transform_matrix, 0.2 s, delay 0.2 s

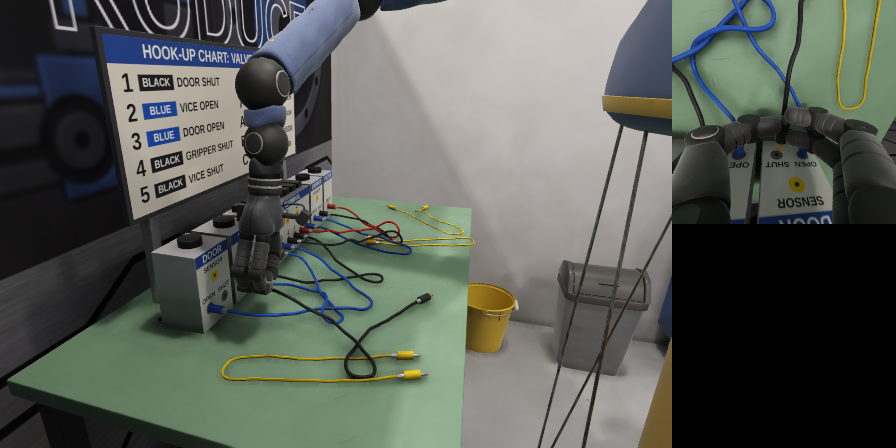R 788 -90 920, 7 12 -99, 27 95 14, 4, tips 0 -15 159, 15 10 160, -15 13 161. Base. Camera 674 595 1287, -3 -94 -33, -100 3 0
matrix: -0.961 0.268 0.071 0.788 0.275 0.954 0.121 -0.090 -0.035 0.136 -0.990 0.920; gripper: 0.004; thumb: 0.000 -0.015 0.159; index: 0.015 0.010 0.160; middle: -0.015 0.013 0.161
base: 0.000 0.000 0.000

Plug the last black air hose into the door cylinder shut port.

matrix: -0.953 0.290 0.094 0.819 0.301 0.944 0.137 -0.095 -0.049 0.159 -0.986 0.885; gripper: 0.000; thumb: 0.000 0.007 0.144; index: 0.015 -0.008 0.149; middle: -0.015 -0.006 0.149
base: 0.000 0.000 -0.001
